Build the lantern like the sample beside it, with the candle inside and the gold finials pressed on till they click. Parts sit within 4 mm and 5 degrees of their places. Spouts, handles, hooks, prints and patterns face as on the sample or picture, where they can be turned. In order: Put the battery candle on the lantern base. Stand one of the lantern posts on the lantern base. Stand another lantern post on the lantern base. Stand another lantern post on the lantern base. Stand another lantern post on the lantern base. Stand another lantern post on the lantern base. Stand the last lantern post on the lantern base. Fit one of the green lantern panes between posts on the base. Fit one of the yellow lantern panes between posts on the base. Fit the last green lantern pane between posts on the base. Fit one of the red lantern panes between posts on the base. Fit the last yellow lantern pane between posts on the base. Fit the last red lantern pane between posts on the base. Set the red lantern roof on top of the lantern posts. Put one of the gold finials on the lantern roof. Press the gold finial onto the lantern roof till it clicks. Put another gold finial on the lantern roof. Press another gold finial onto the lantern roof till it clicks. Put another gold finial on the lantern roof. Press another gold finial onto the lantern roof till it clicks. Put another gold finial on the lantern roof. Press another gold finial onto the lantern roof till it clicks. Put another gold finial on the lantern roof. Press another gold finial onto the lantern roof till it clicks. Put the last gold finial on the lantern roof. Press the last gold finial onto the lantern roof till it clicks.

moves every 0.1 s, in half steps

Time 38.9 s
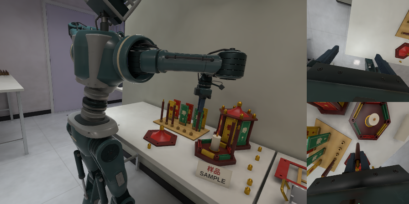C516 R569567451500600500503500400015e560503379 L433526573500600500572500431110e364471542

R542474381
R539484382
R540498380
R541512385497502501500
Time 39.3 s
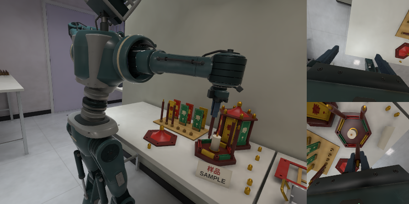C516 R578564426499600500503500400015e549506359 L433526573500600500572500431110e364471542

R537524395
R527538429
R516546462
R506538487
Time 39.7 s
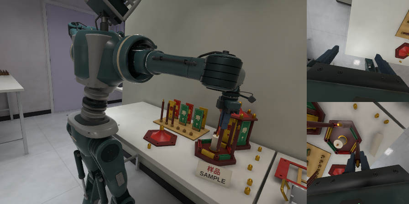C516 R583572413499600499502499400015e542508351 L433526573500600500572500431110e364471542

R501522498
R499508502
hold
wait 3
R502512501501500498500
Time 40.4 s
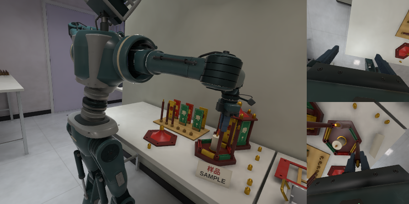C516 R583574413499600499502499400015e542508351 L433526573500600500572500431110e364471542

R503524502
R502532501
R502532501
R500532500
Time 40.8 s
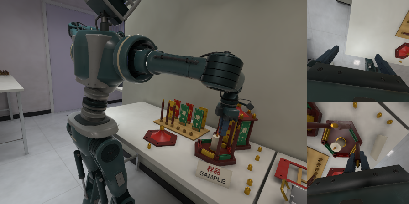C516 R583579413500600499502499400015e543508352 L433526573500600500572500431110e364471542

R498534499
R498536499
R499530497
R498524499
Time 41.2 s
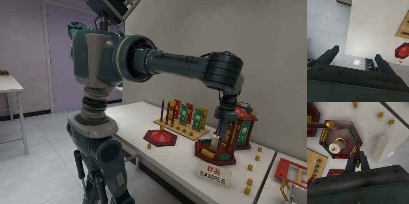C516 R583583413501600499502499400015e544508353 L433526573500600500572500431110e364471542

hold
hold
R498512499
R498504499501500503519
R498500499
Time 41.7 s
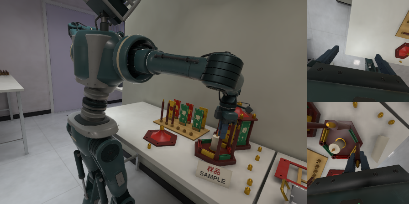C516 R583583413500600499502499400018e544508353 L433526573500600500572500431110e364472542

hold
hold
hold
hold
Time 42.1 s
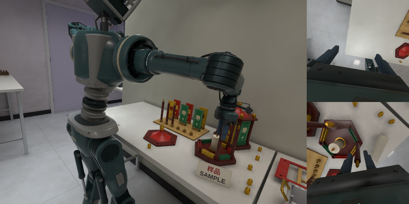C516 R583583413500600499502499400034e544508353 L433526573500600500572500431110e364471542

R502480501
R500456500
R500430500
R496418507
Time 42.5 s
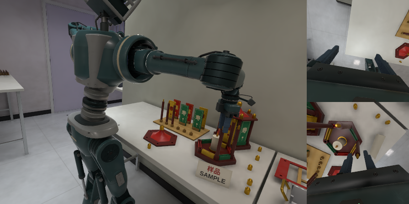C516 R583572413500600500502500400034e542507351 L433526573500600500572500431110e364471542

R480428540
R463448579
R450466609
R445476620e559480574 Le502500501
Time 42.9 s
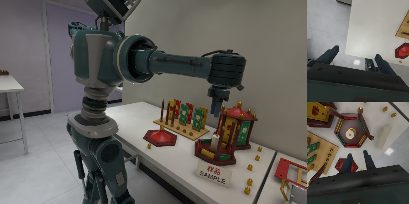C516 R575562430500600499502499400034e548506358 L433526573500600500572500431110e364471542

R443480623
R446480623
R443486623502498501500
R445486624e542472613
